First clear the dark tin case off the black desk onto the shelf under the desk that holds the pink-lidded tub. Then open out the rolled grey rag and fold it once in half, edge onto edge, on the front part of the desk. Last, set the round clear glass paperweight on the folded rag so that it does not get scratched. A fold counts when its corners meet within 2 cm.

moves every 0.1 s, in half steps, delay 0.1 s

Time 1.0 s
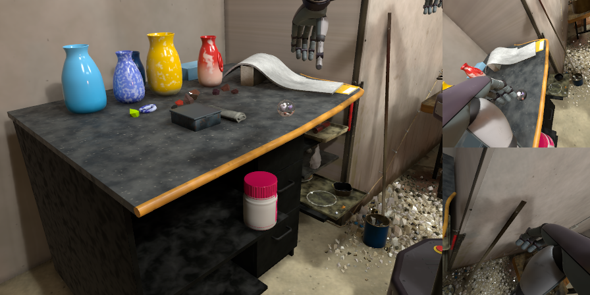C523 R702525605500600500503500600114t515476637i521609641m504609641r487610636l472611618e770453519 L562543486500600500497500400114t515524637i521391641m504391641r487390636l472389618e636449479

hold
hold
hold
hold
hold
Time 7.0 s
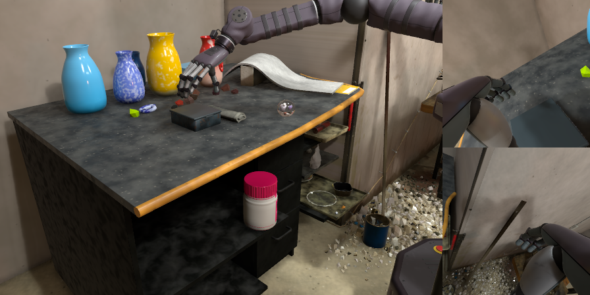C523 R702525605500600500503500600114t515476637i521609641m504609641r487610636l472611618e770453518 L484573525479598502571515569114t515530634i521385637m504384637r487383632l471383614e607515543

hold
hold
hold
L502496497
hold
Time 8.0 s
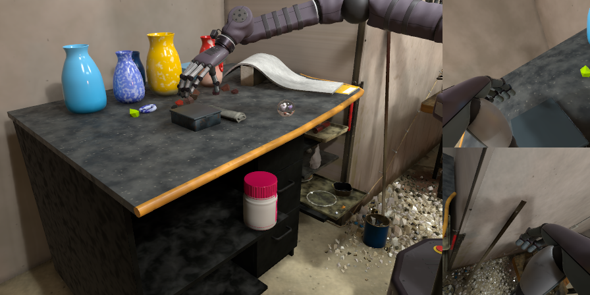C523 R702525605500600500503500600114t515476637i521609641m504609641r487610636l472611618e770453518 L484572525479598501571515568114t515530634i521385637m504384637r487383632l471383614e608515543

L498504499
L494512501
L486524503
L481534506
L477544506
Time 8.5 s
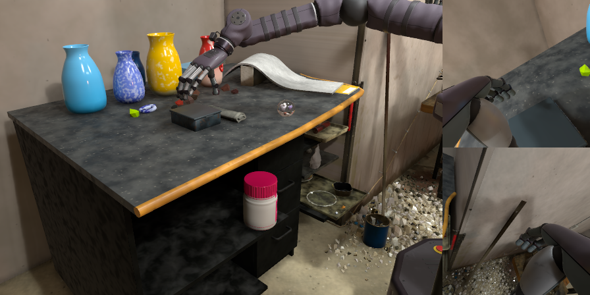C523 R702525605500600500503500600114t515476637i521609641m504609641r487610636l472611618e770453518 L483575526479598501571515569114t515530634i521385637m504384637r487383632l471383614e607516543

L478552507
L485554504
L492550504
L499544502
L502540501
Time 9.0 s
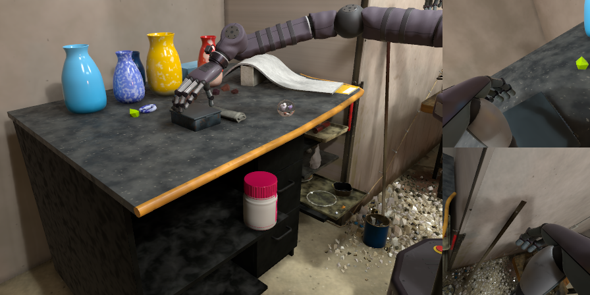C523 R702525605500600500503500600114t515476637i521609641m504609641r487610636l472611618e770453518 L479586527479598501571515569114t515530634i521385637m504384637r487383632l471383614e602525540

L504534501
L504528501
L504518501
L504514501
L503506499
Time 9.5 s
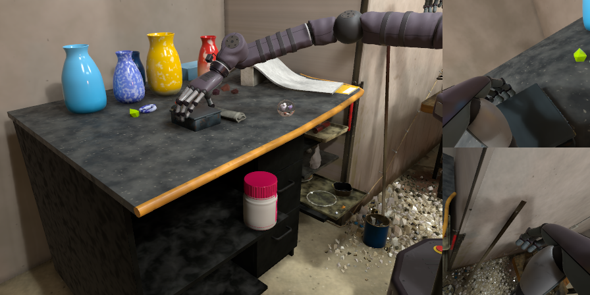C523 R702525605500600500503500600114t515476637i521609641m504609641r487610636l472611618e770453518 L479592527479598501571515569114t515530634i521385637m504384637r487383632l471383614e602529540

hold
hold
hold
Lt500503498i500511503m500512503r500512504l501509506
hold
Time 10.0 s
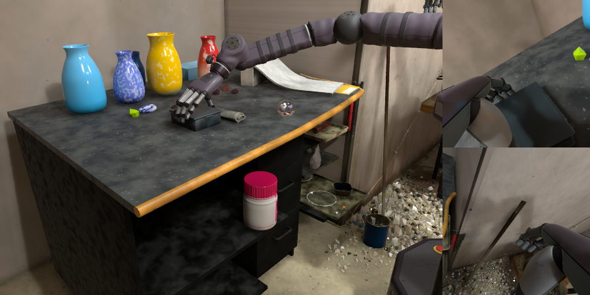C523 R702525605500600500503500600114t515476637i521609641m504609641r487610636l472611618e770453518 L479593528479598502571514569114t515531634i521385637m504384637r487383632l471384614e602530540

Li500510503m500511503r500511503l501510505
Lt500502499i500508501m500510501r500512501l501507502
Lt500502499m500506500r500510500l500497498
Li500505500m500505500r500504500l500495498
Lt499493504m500502500l500503501
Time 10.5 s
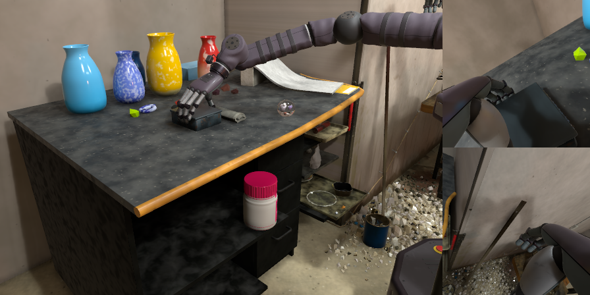C523 R702525605500600500503500600114t515476637i521609641m504609641r487610636l472611618e770453518 L479593528479598501571515568114t516538630i521399640m504400640r487401636l472392619e602530540

Lt500477510i500512501m500506500r500503500l500498499
Lt500462514i499521501m500511500r500505500l500499499
Lt500453514i499529499m500518499l500504502
Lt499453513i499532498m500521498r501506500l500499499
L501498496t499454512i500532499l500507503
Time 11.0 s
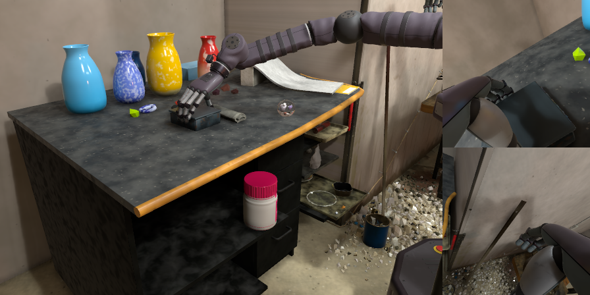C523 R702525605500600500503500600114t515476637i521609641m504609641r487610636l472611618e770453518 L480593528479598502572514568114t516531634i521397640m504398641r487398636l472392619e602529540

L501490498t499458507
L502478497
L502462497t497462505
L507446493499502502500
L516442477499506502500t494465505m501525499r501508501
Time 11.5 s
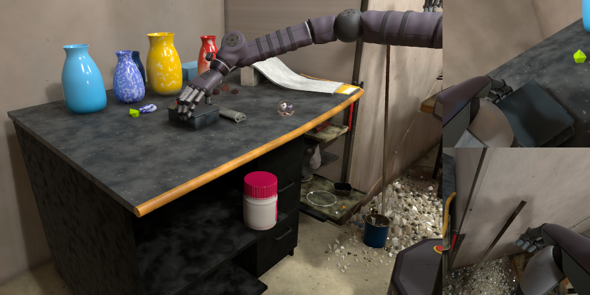C523 R702525605500600500503500600114t515476637i521609641m504609641r487610636l472611618e770453518 L479590528479598502571514568110t522519639i520393639m503395640r487396635l471392619e602528540

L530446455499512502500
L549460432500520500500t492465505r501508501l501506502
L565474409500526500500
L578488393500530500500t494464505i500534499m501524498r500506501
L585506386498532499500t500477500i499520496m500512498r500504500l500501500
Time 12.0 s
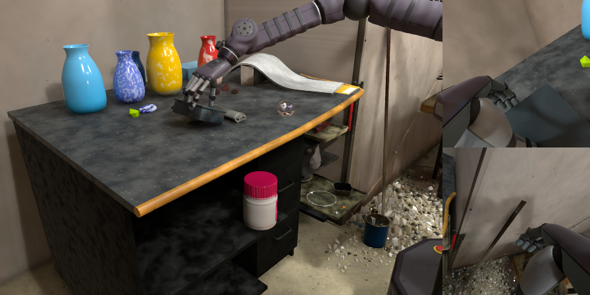C523 R702525605500600500503500600114t515476637i521609641m504609641r487610636l472611618e770453518 L487580516479598504579515560062t517496644i521419641m504419639r488403636l472398621e608512543

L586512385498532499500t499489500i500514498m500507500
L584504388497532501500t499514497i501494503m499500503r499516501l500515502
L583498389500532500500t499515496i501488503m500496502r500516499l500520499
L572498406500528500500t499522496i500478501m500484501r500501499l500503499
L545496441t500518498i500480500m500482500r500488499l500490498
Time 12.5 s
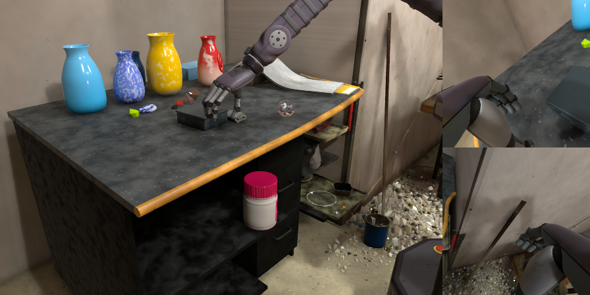C523 R702525605500600500503500600114t515476637i521609641m504609641r487610636l472611618e770453518 L504582493480598508590515541056t515494641i521424641m504423641r487419636l472415622e610484527

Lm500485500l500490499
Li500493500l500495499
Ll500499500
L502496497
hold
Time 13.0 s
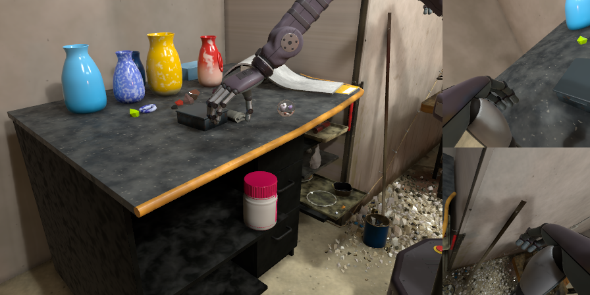C523 R702525605500600500503500600114t515476637i521609641m504609641r487610636l472611618e770453519 L508582489481598509592515535090t515511640i521406641m504406641r487405636l472402621e609474514

L501498498t500503500i500497500m500497500r500497500l500497500
L499498504500498500500t500514498i500485500m500485500r500486500l500490499
L495498511500496500500t500519494i500479497m500479497r500480497l499482494
L489494524500492500500r500483496
L481490538500486500500m500492497l499492495
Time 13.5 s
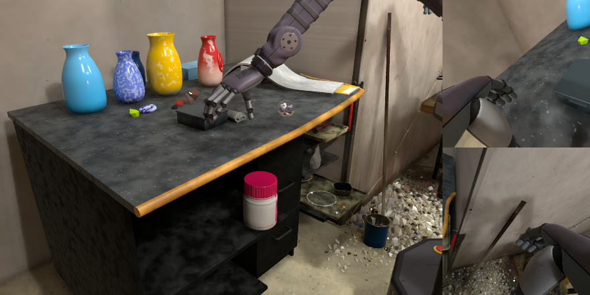C523 R702525605500600500503500600114t515476637i521609641m504609641r487610636l472611618e770453518 L507581489481598509592515537114t515527636i521389639m504389639r487389635l472388617e610475515

L472488556500480500500t500503499l500497498
L465484568500476500500t501501499
L463482576499474502500
L461482578499474502500
L462482576499474502500
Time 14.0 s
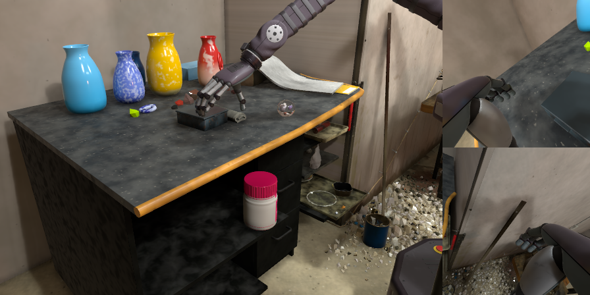C523 R702525605500600500503500600114t515476637i521609641m504609641r487610636l472611618e770453518 L501579501480598506585514550114t516531634i521384638m504384637r487384632l471383614e612488534

L465484573500474500500t499500501
L465486573500474500500
L464486574502474501500
L463486572501474503500
L466486567499476502500
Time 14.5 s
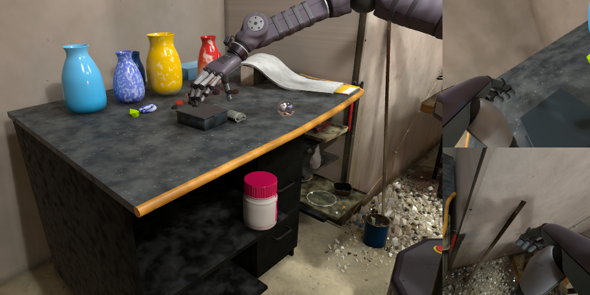C523 R702525605500600500503500600114t515476637i521609641m504609641r487610636l472611618e770453518 L493576517479598502575514565114t515531634i521384638m504384637r487384632l471383614e614507546

L474488552500482500500
L481490538500486500500
L489492519
hold
hold
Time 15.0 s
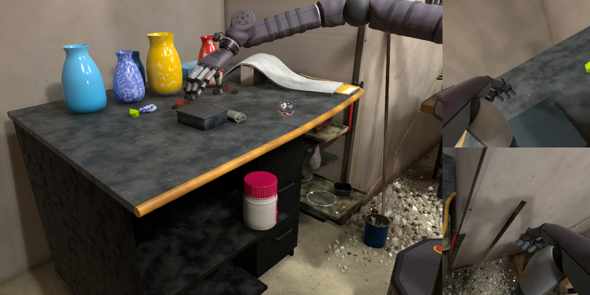C523 R702525605500600500503500600114t515476637i521609641m504609641r487610636l472611618e770453518 L488575526479598499567515573114t515531634i521384638m504384637r487384632l471383614e610517546

hold
hold
L497504501
L493514503
L485530504
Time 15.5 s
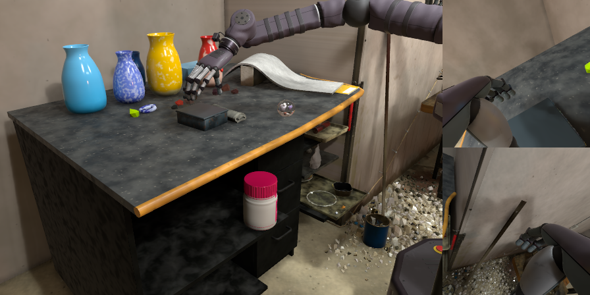C523 R702525605500600500503500600114t515476637i521609641m504609641r487610636l472611618e770453518 L487575526479598500567515573114t515531634i521384638m504384637r487384632l471383614e610517546

L482544505
L482552505
L486554503
L491546496
L493540493
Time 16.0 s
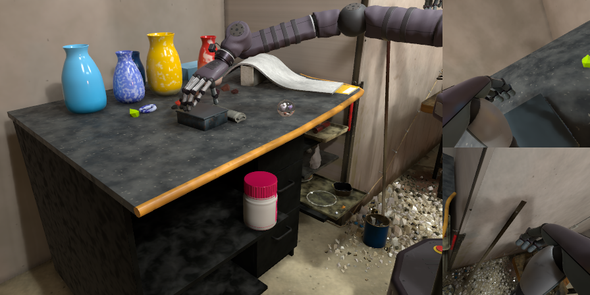C523 R702525605500600500503500600114t515476637i521609641m504609641r487610636l472611618e770453518 L484585527479598499567515573114t515531634i521384638m504384637r487384632l471383614e606524544

L490532486
L489526485
L490522483t500499500
L491520484
L495518489
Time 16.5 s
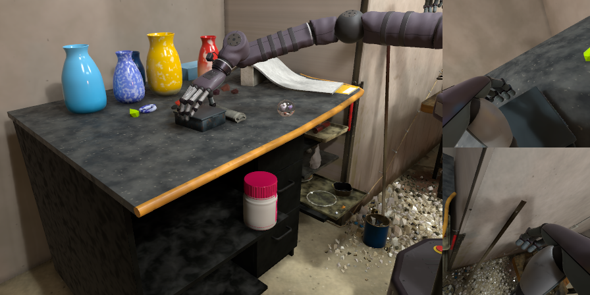C523 R702525605500600500503500600114t515476637i521609641m504609641r487610636l472611618e770453518 L482591525479598500567515573114t515531634i521384638m504384637r487384632l471383614e604529541

L498514496t500499500
Lt500498500
hold
hold
L502498497t500501500i500508503m500507503r500506503l501505504
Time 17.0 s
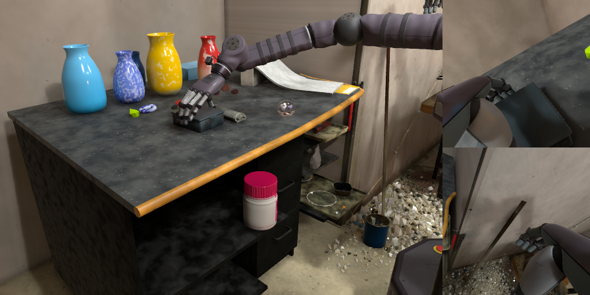C523 R702525605500600500503500600114t515476637i521609641m504609641r487610636l472611618e770453518 L481594525479598500567515573114t515530634i521384638m504384637r487384632l471383614e603531540

Li500514503m500513503r500512504l501510506
Li500513502r500512503l501510506
Li500512501m500511501r500511501l501509504
Lt499494503i500502501m500501501l500497498
Lt499479507i500509501m500503500l500503501
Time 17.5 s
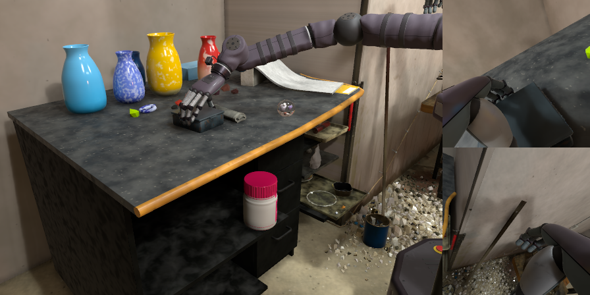C523 R702525605500600500503500600114t515476637i521609641m504609641r487610636l472611618e770453518 L481594524479598499567515573114t516531634i521398640m504399641r487398636l472393620e603531540

Lt499464509i499517501m500507500r501505500l500504502
Lt499463507i499524501m500512499r501508501l500507503
Li500527501l500503501
Lt496472505m501514500r501509501l500499499
Lt494473504l501508504
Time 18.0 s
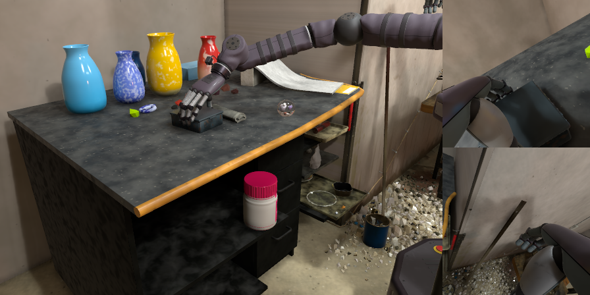C523 R702525605500600500503500600114t515476637i521609641m504609641r487610636l472611618e770453518 L481594525479598500567515573108t519517639i520394640m504395641r487395636l472390618e603531540

Lt493473504r501509501l501509504
hold
Lt492473504i500529502l501500500
hold
Lt491473503r502509501
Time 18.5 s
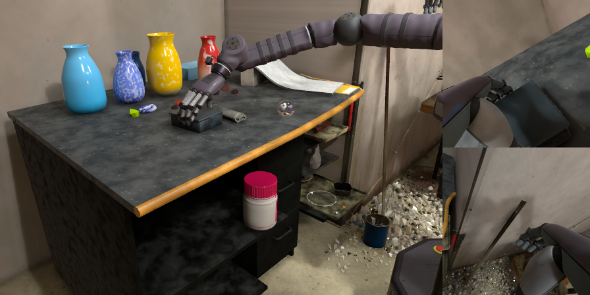C523 R702525605500600500503500600114t515476637i521609641m504609641r487610636l472611618e770453518 L481594525479598499567515573111t518519639i521392639m504394641r487394636l472388617e602531540

L501496498
L501492498t492475503i500529502r501509501l501504502
L501484498
L502472497
L505462493t492478503i500532503
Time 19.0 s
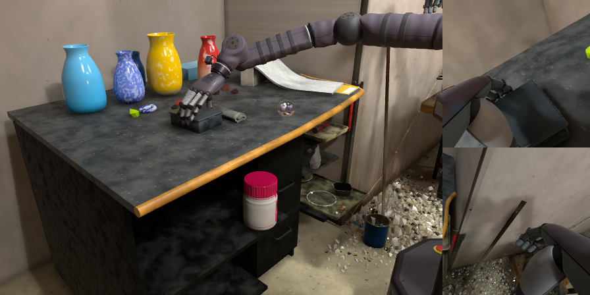C523 R702525605500600500503500600114t515476637i521609641m504609641r487610636l472611618e770453518 L481593524479598500567514573110t516516640i521390639m504392641r487392636l472387617e602530540

L512458482502504501500
L525460466500510500500
L540470445500518500500
L552480427500524500500
L561488414500526500500t495478503i500533502l501505503
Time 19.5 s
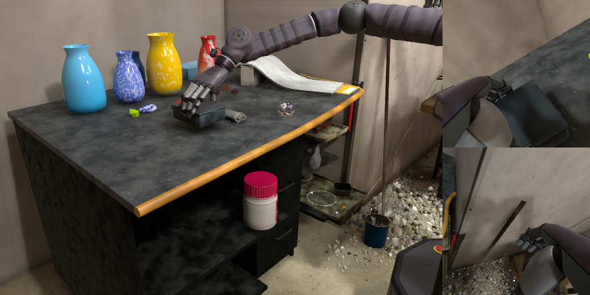C523 R702525605500600500503500600114t515476637i521609641m504609641r487610636l472611618e771453518 L485586519479598501571515569111t514517639i521391639m504392641r487392636l472387617e606522543

L569492406500528500500
L571496403500528500500
L573498404500530500500t496478503r501510502l501508504
L568498408500528500500
L565496416500528500500
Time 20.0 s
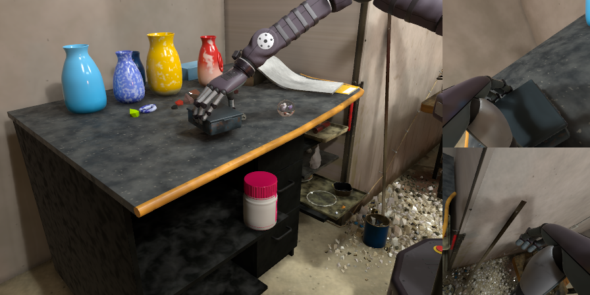C523 R702525605500600500503500600114t515476637i521609641m504609641r487610636l472611618e770453518 L498586500479598506583514553110t515517639i521391639m504392641r487392636l472388617e610499539

L553496430500524500500t496478503r501508501l501506503
L539494449500518500500
L526494469
L513494485500506500500
hold
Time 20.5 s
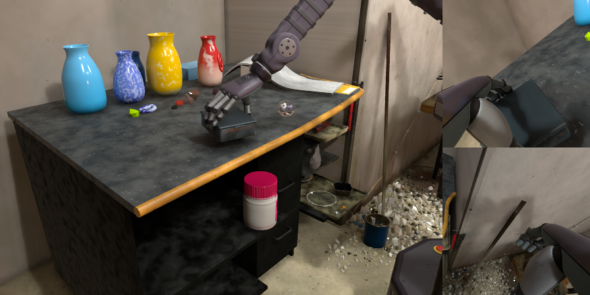C523 R702525605500600500503500600114t515476637i521609641m504609641r487610636l472611618e770453518 L507585489480598508590515541110t515517639i521391639m505392641r487392636l472388618e608480520

Lt497478503i500534502
hold
hold
hold
L510498485500502500500i500533503m499517500l501506503
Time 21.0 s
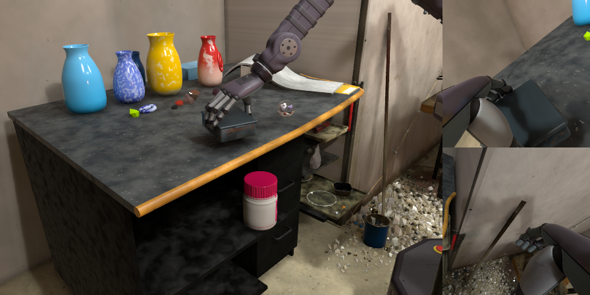C523 R702525605500600500503500600114t515476637i521609641m504609641r487610636l472611618e770453518 L507585489480598508590515540110t517517640i521391639m505392641r487392636l472388618e608479519

L520498470500508500500
L538498444500516500500
L555496424500524500500i500535502
L567492405499530502500e510436354
L572488399501534503500e518446367
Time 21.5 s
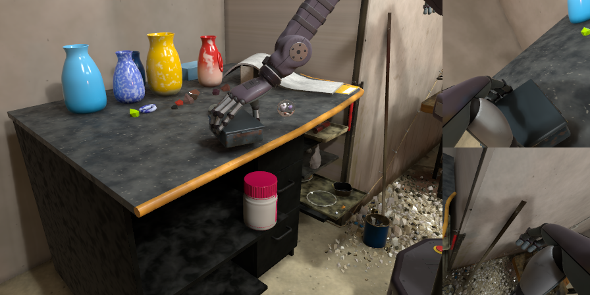C523 R702525605500600500503500600114t515476637i521609641m504609641r487610636l472611618e770453518 L513586479482598509594514532110t517517640i521390639m504392641r487392636l472388618e607472506

L575488401502536501500
L575492404503536499500
L579496402503536499500
L581498396503536499500
L580506397503534499500
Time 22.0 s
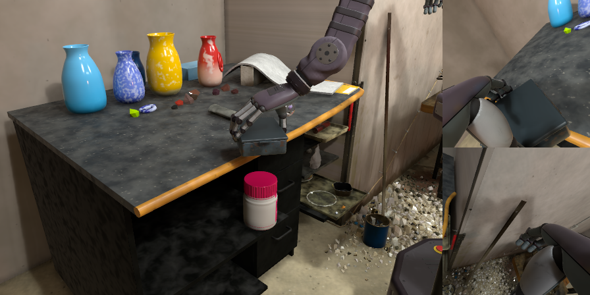C523 R702525605500600500503500600114t515476637i521609641m504609641r487610636l472611618e770453519 L528585459484598513598515508110t517517640i521390639m504392641r487392636l472388618e611464483

L575518404503534499500t495478503r501507501l502507503
L560546422503530499500
L543572444503526499500
L524600468501522498500
L513618485501520498500l502505502
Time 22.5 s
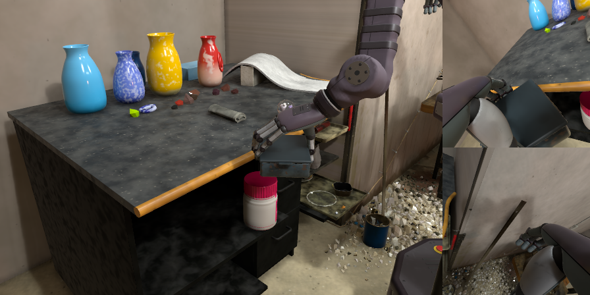C523 R702525605500600500503500600114t515476637i521609641m504609641r487610636l472611618e770453519 L540593443487598518598515486110t517517640i521390639m504392641r487392637l472389618e606469473

L505624493500516500500
L501624498500516500500
L494622505499514502500
L487624513499516502500
L474622524499514502500
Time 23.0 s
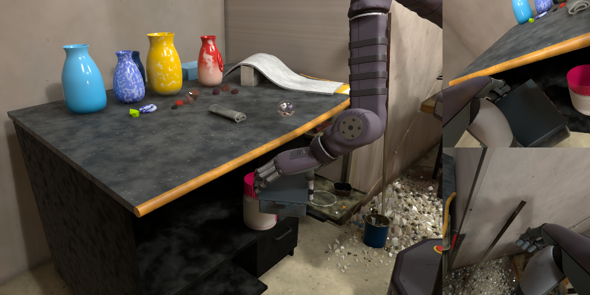C523 R702525605500600500503500600114t515476637i521609641m504609641r487610636l472611618e770453519 L540618442490598519596515474110t517517640i521390639m504392641r487392637l472389617e591489468

L463620533500514500500
L453616543500514500500
L448614547500514500500
L447614549499514502500
L445612549499512502500
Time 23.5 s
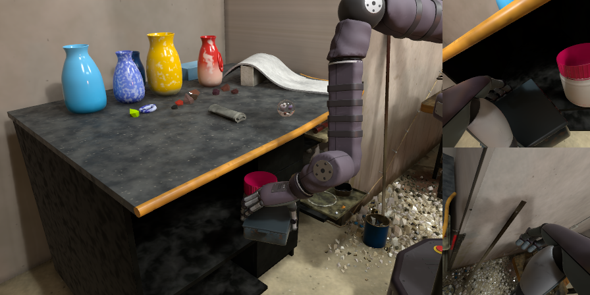C523 R702525605500600500503500600114t515476637i521609641m504609641r487610636l472611618e770453519 L532643450493598520592514465110t517517640i521390639m504392641r487392637l472389617e583512467

L445608549499512502500
L443602551499512502500
L441584554501510503500
L439566558
L437544556
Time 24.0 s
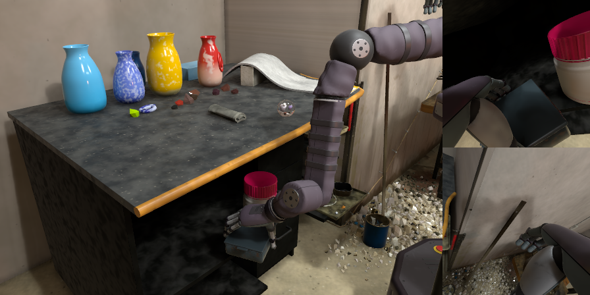C523 R702525605500600500503500600114t515476637i521609641m504609641r487610636l472611618e770453518 L520665460494598521589514457110t517517640i521390639m504392641r487392637l472389617e581535468

L437528556
L437518556
L439514553
L451510544
L464506531
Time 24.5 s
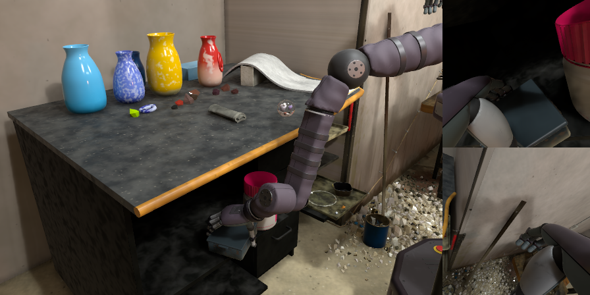C523 R702525605500600500503500600114t515476637i521609641m504609641r487610636l472611618e770453518 L508671472494598521589515456110t517517640i521390639m504392641r487392637l472389617e581547472

L480502518
hold
L498496503500502500500
L500496500
hold
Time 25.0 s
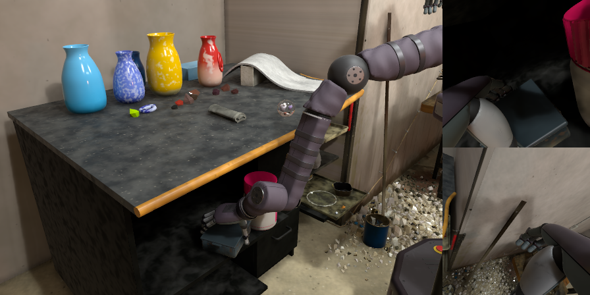C523 R702525605500600500503500600114t515476637i521609641m504609641r487610636l472611618e770453518 L504672475494598521589515456110t517517640i521390639m504392641r487392637l472389617e582551473

hold
hold
L501498498
L503502499
L503506499
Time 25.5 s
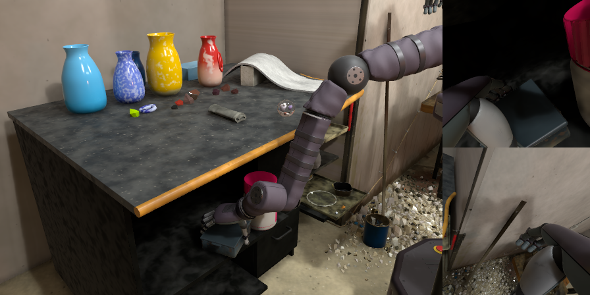C523 R702525605500600500503500600114t515476637i521609641m504609641r487610636l472611618e770453518 L504672475494598521588515456110t517517640i521390639m504392641r487392637l472389617e582551473

L502508501
L500508500
L500508500
L501510498
L501512498
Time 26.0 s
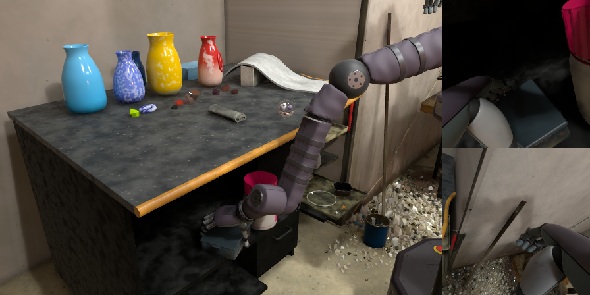C523 R702525605500600500503500600114t515476637i521609641m504609641r487610636l472611618e770453518 L504674475494598521588515456110t517517640i521390639m504392641r487392637l472389617e583553473

L503512499
L501512498t494477503i500533502m500517500
L503494499
L503492499
hold
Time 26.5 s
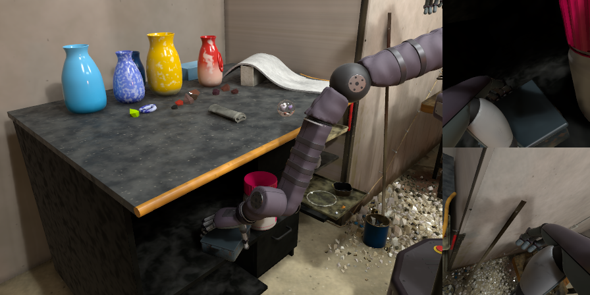C523 R702525605500600500503500600114t515476637i521609641m504609641r487610636l472611618e770453519 L504676475494598520588515456110t517517640i521390639m504392641r487392636l472388617e583556473

Li499534502
hold
hold
L501498498t497489503i500517503m500509501r500503500l501503502
Lt499500500i501500500m500500501r501500500l500499500
